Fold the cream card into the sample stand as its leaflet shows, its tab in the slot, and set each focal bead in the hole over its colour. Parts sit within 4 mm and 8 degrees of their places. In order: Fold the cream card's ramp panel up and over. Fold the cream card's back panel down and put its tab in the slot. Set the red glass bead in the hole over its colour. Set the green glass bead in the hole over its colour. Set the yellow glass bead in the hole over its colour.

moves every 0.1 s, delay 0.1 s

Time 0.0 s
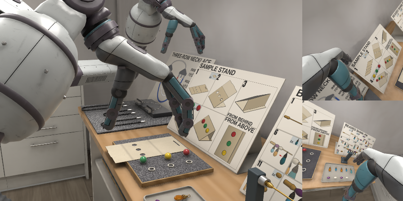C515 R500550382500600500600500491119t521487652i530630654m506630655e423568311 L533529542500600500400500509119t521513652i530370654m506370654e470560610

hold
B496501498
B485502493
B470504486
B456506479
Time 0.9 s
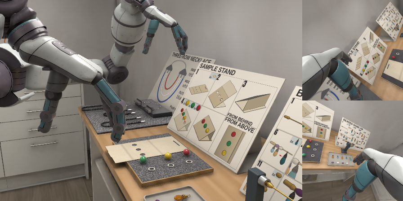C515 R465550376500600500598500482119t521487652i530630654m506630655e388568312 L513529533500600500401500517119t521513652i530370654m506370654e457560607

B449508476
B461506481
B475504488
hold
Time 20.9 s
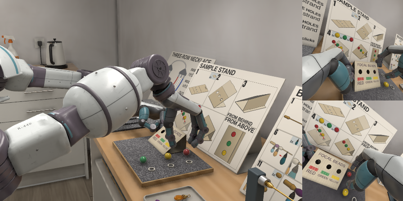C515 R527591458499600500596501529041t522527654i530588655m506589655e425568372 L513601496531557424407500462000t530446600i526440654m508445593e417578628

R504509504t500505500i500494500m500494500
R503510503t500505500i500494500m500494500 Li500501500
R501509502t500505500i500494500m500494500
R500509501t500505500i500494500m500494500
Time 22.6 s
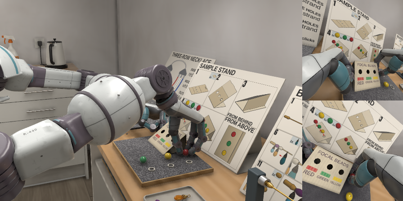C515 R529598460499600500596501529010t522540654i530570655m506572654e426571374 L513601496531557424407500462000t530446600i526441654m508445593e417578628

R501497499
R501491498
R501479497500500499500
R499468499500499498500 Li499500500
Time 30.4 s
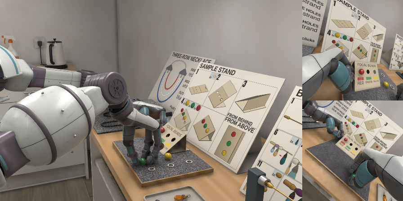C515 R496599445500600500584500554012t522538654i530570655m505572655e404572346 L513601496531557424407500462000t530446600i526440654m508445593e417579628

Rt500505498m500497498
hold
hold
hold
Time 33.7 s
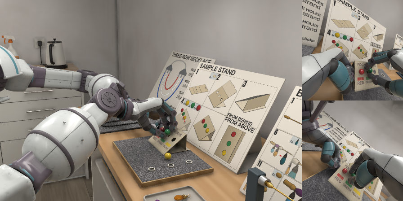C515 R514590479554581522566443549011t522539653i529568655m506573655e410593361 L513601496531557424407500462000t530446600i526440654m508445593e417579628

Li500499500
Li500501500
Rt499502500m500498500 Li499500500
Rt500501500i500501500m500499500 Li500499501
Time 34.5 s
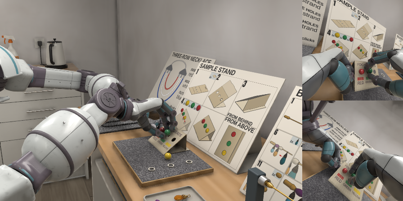C515 R514590479554581522566443549013t522538653i529569655m506574655e410593361 L513601496531557424407500462000t530446600i526440654m508445593e417579628

Rt500494500i500507500m500506500 Li500501500
Rt500490500i500515500m500511499
Rt500486500i500518500m500514499
Rt500488499i500516499m500508499
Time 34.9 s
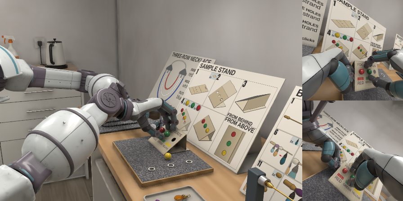C515 R514590479554581522566443549029t522531653i530579654m506582655e410593361 L513601496531557424407500462000t530446600i526440654m508445593e417579628

Rt500494499i500511499m500502500
Rt500502500
Rt500505501i500498501
Rt500506501i500494501
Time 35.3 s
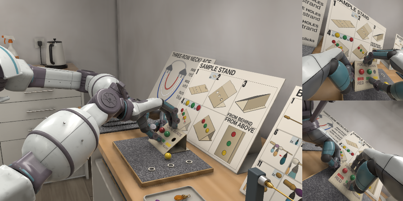C515 R514591479554581522566443549045t522524653i530593654m506587654e410593361 L513601496531557424407500462000t530446600i526441654m508445593e417579628

R500499500t500503500i500500501
R498497499t500504500i500499500
R495493497t500502500i500499500
R492488493499501502500t500504500i500496500m500499500
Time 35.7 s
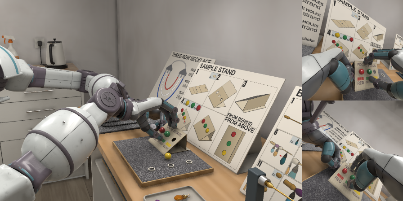C515 R514590479554581522566443549039t522529653i530590655m506587654e410593361 L513601496531557424407500462000t530446600i526441654m508445593e417579628

R493488487498502506500t499501500i500499500
R496492481497503511500i500499500
R500499477496505514500i500499500
R502503475495506517500t500499500m500501500
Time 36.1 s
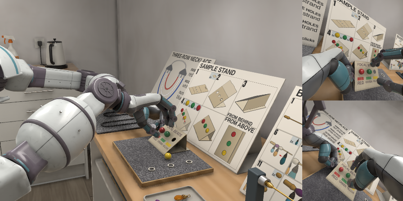C515 R511586473546587518573451548035t521531653i530587655m506586654e410587357 L513601496531557424407500462000t530446600i526441654m508445593e417579628

R503504474494506518500
R503503473494505518500
R503505473494505518500
R503505473494506518500
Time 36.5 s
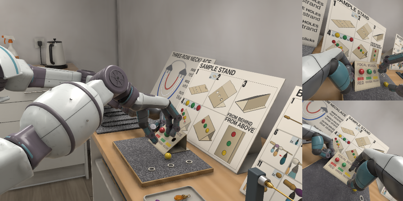C515 R511588462524597508586474545036t521530653i529586655m506587654e412577356 L513601496531557424407500462000t530446600i526441654m508445593e417579628

R503505475495506516500
R503503478495505514500
R502503484496504511500
R502501491498502506500
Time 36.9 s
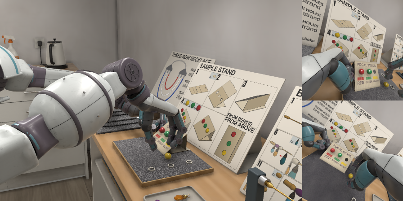C515 R511590452503600501592497539036t521530653i529586655m506587654e414570357 L513601496531557424407500462000t530446600i526441654m508445593e417579628

R501501497499501503500 Li500499500
R500500499
hold
hold
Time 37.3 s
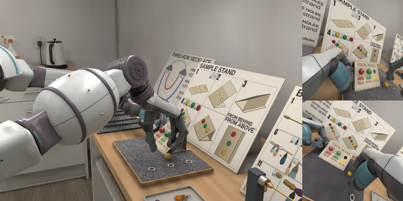C515 R511591450499600500593501538036t521530653i529586655m506587654e415568358 L513601496531557424407500462000t530446600i526441653m508445593e417579628

R505504502t500504500i500497500m500497500
R509509504t500506500i500495500m500495500 Li499498500
R509515505i500495500
R506517504t500505500i500495500m500495500
R503515503t500505500i500495500m500495500
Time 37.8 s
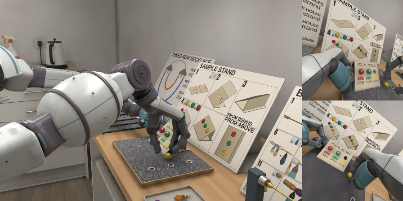C515 R514594451499600500592501538027t521535653i529582655m506582654e416569359 L513601496531557424407500462000t530446600i526441653m508445593e417579628

R501510501i500495500m500495500 Li500498501
Rt500505500i500495500m500495500
R500501500t500505500i500495500m500495500
Rt500502500i500497500m500495500 Li500499500
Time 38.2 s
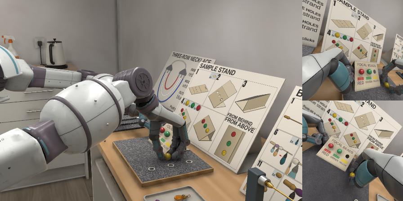C515 R514598452499600500593501538016t521540654i529576655m506577654e416571360 L513601496531557424407500462000t530446600i526440654m508445593e417579628

Rt500500499i500500499m500495500
Rm500495500 Li499500500
Rt500506498i500496499m500500499 Li499499500
Rt500508499m500501499
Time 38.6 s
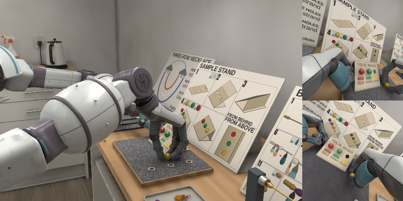C515 R514598452499600500593501538014t521539653i530575654m506572655e416571360 L513601496531557424407500462000t530446600i526440654m508445593e417579628

Rt500507499 Li499500500
Rm500499499 Li500499500
Ri500496499 Li499500500
R500500500 Li500500499
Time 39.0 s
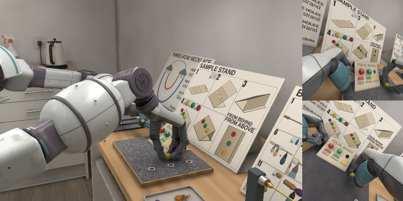C515 R514598452499600500593501538012t521542653i530574655m506573654e416571360 L513601496531557424407500462000t530446600i526440654m508445593e417579628

R501496499
R501490499500499499500 Li500501500
R500484501501498496500 Li499494502
R499483505502497492500 Li500500501
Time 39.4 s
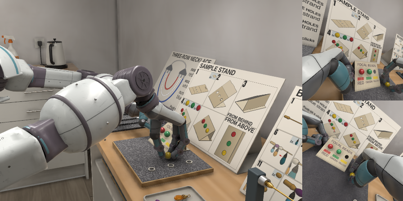C515 R515596452499600500592501538012t521542653i530574655m505573654e417570360 L513601496531557424407500462000t530445600i526441653m508445593e417579628

R498487509504496487500 Li499498501
R497491513505495484500 Li499498501
R495493514506494483500 Li500501500
R495492515506494482500
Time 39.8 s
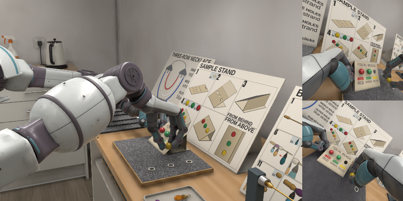C515 R514591455516599504589484543012t521542653i530574655m505573654e413572356 L513601496531557424407500462000t530445600i526440654m508445593e417579628

R496493514506494482500
R496494515506494482500
R497496515506494483500
R499498514506494484500 Li500501500
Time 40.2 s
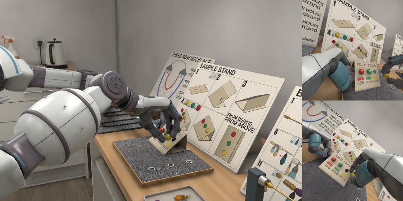C515 R514587462539591514578460548012t521542653i530574655m505573654e408580353 L513601496531557424407500462000t530445600i526440654m508445593e417579628

R502503512504495487500
R506509509502497492500
R506509506501499496500
R504506503
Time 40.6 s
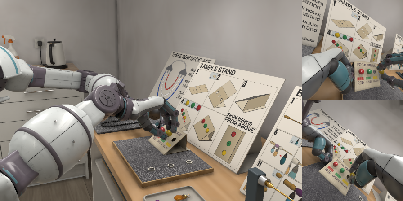C515 R515587467553582521566444550012t521542653i530574655m505573654e405589353 L513601496531557424407500462000t530446600i526440654m508445593e417579628

hold
hold
hold
R503504502
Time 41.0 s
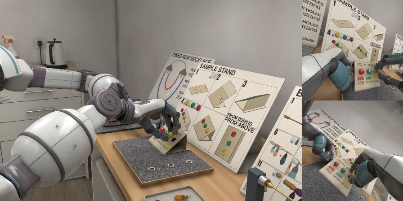C515 R516588468554581522565443550012t521542653i530574655m505573654e405590354 L513601496531557424407500462000t530446600i526441654m508445593e417579628

R505506503
R505506503
R503504502
hold
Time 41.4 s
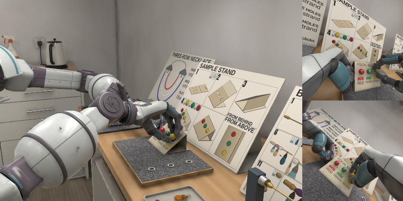C515 R518590469554581522566443550012t521542653i530574655m505573654e406591355 L513601496531557424407500462000t530446600i526441654m508445593e417579628

hold
hold
Rt501502499i500498499m500500501
Rt499500500i500499500m500499500
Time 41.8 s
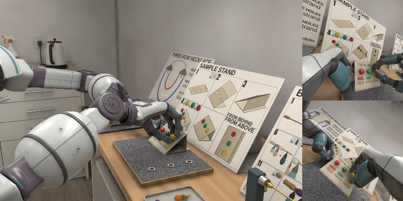C515 R518591469554581522566443550012t521542653i530574655m505573654e406592355 L513601496531557424407500462000t530446600i526441654m508445593e417579628

Rt500499500i500501500m500501500
Ri500501500
Rt500499500i500502500m500502500
Ri500502500m500502500
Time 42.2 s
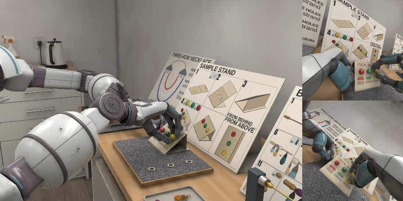C515 R518591469554581522566443550014t521540654i530575655m505574654e406592355 L513601496531557424407500462000t530446600i526441654m508445593e417579628

Rt500495500i500505500m500505500
Rt501492500i500508500m500508500
Rt501491500i500509500m500510500
hold
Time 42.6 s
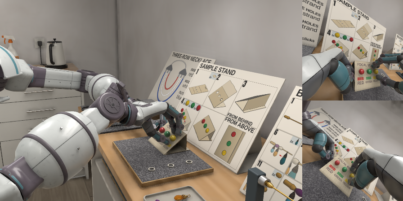C515 R518591469554581522566443550027t521534654i530582655m505580654e406592355 L513601496531557424407500462000t530446600i526441654m508445593e417579628

Li500499500
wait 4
Li499498500
R500499500 L500499501
R498496499 L499497502
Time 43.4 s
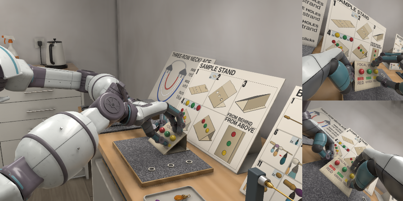C515 R518591469554581522566443550036t521530654i530586655m505586654e406592355 L513601496531557424407500462000t530446600i526441653m508445593e417579628

R494489496 L498494505
R488480491 L496489510e493487508
R484471483 L491484515i500499500
R482463475 L485478519
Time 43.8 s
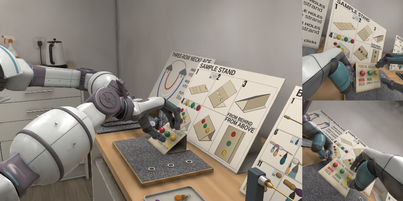C515 R515585466554581522565443550036t521530654i530586655m505586654e405589353 L512598499531557424408500462000t530446600i526440654m508445593e416576630

R481459470 L479473521
R481458467 L475468523
R484465470 L475469521
R488473478 L479475517
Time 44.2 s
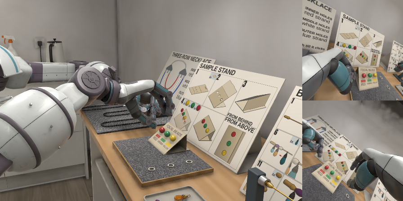C515 R507569454555581522565443550036t521530654i530586655m505586654e398579343 L503586508532557424408500462000t530446600i526440654m508445593e407567637

R494485488 L487486510
R499494495 L495494504
R501500499
hold
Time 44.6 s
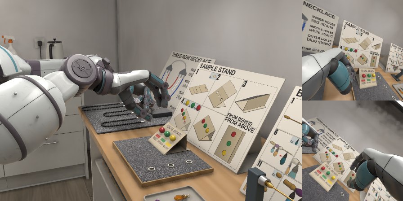C515 R504563450554581522565443550036t521530654i530586655m505586654e394574338 L498581511531557424408500462000t530446600i526440654m508445593e400561642

hold
L500500500
hold
hold
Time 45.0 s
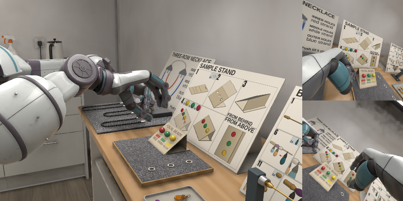C515 R504563450554581522565443550036t521530654i530586655m505586654e394574338 L498581511531557424407500462000t530446600i526440654m508445593e400561642

hold
hold
hold
hold
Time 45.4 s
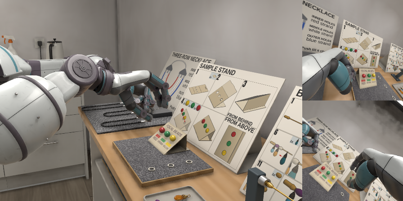C515 R504563450554581522565443550036t521530654i530586655m505586654e394574338 L498581511531557424407500462000t530446600i526440654m508445593e400561642

hold
hold
hold
hold
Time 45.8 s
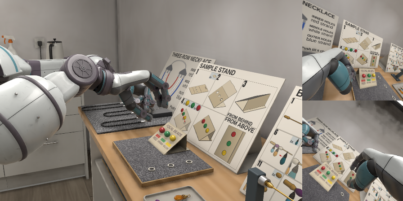C515 R504563450554581522565443550036t521530654i530586655m505586654e394574338 L498581511531557424407500462000t530446600i526440654m508445593e400561642

done
